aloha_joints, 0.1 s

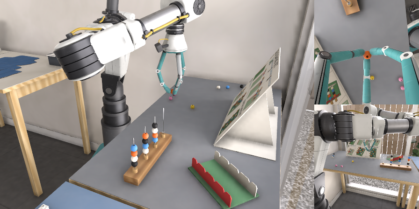R joints 99 84 -70 130 -76 106 110, 341 -310 947, 0 1 -100, -47 88 1, 13, tips 0 -11 199, 12 7 199, -11 7 199. Torso joints 237. Base. Camera 420 -1143 1283, -15 89 -43, 99 16 0
[1.732, 1.462, -1.220, 2.262, -1.332, 1.845, 1.916, 0.07, 0.000, -0.011, 0.199, 0.012, 0.007, 0.199, -0.011, 0.007, 0.199, 0.237, 0.000, 0.000, 0.000]

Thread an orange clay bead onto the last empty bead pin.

[1.728, 1.638, -1.186, 2.188, -1.343, 1.891, 1.797, 0.00, 0.000, -0.002, 0.196, -0.003, -0.001, 0.193, 0.001, 0.001, 0.194, 0.237, 0.000, 0.000, 0.000]
